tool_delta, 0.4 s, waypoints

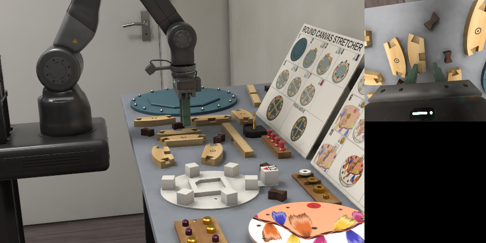R -12 444 1594, 0 100 0, -13 0 99, 38. Base. Camera 488, -1 27 96, 100 5 0

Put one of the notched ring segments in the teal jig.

R523474511500500502500 B500500500
